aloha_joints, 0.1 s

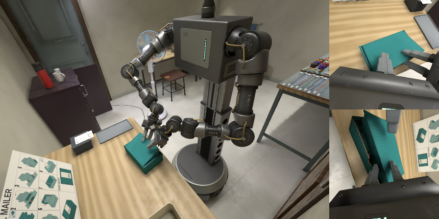R joints 59 17 -126 99 15 -61 20, 484 -29 892, 66 30 -69, 72 1 70, 34. L joints 11 18 -44 105 -9 -57 31, 500 57 929, 62 -35 -71, -49 -87 0, 0. Torso joints 928. Base. Camera 690 583 1584, -41 -69 -60, -83 56 -8
[0.184, 0.307, -0.766, 1.835, -0.152, -0.990, 0.535, 0.00, 1.035, 0.296, -2.199, 1.723, 0.256, -1.060, 0.353, 0.31, 0.928, 0.000, 0.000, 0.000]

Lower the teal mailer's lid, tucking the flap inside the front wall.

[0.173, 0.310, -0.787, 1.828, -0.110, -0.974, 0.511, 0.00, 1.034, 0.296, -2.200, 1.724, 0.259, -1.061, 0.352, 0.42, 0.928, 0.000, 0.000, 0.000]
